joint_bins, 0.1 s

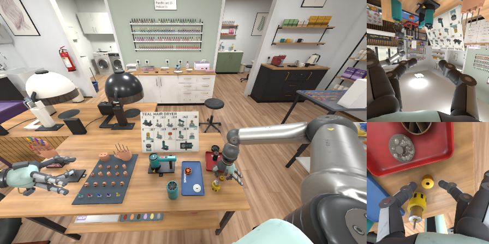R joints 90 71 -122 109 -61 -10 -103, 401 -408 32, -2 0 -100, -65 -76 2, 44, tips 0 -32 145, 23 103 129, 0 30 147, -23 103 129. L joints 80 70 -90 87 -32 55 -38, 584 265 294, 17 -92 -34, 98 17 0, 44, tips 0 31 145, 23 -101 131, 0 -30 147, -23 -101 131. Torso joints 767. Base. Head -24 36. Camera 135 -35 729, 74 -32 -59, -40 -92 0

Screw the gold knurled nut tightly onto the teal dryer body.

128 128 128 128 128 128 128 88 128 128 128 128 128 128 128 128 128 128 128 128 128 128 128 128 128 128 128 89 128 128 128 128 128 128 128 128 128 128 128 128 128 128 128 128 128 128
